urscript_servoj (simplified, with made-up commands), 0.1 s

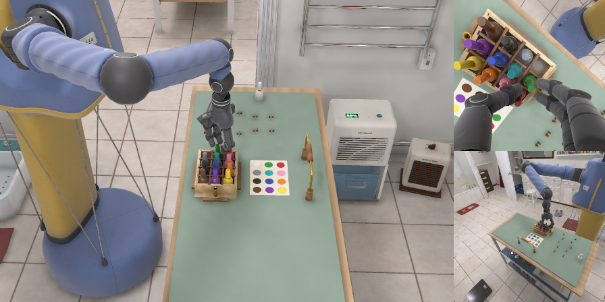R joints 109 32 -115 120 -68 9 36, 631 -104 97, -4 3 -100, -77 64 5, 25, tips 0 -25 176, 15 23 178, -15 23 178. Torso joints 691. Base. Camera 1113 -1448 1309, -24 71 -66, 95 32 0
servoj([1.9005, 0.5575, -2.0057, 2.0982, -1.1898, 0.1537, 0.6243])
rq_move(213)
set_thumb([0.000, -0.025, 0.176])
set_index([0.015, 0.023, 0.178])
set_middle([-0.015, 0.023, 0.178])
set_torso([0.691])
set_base([0.000, 0.000, 0.0000])

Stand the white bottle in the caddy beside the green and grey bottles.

servoj([1.9372, 0.5274, -1.9800, 2.0938, -1.2027, 0.2046, 0.6549])
rq_move(212)
set_index([0.015, 0.023, 0.177])
set_base([0.000, 0.000, -0.0002])
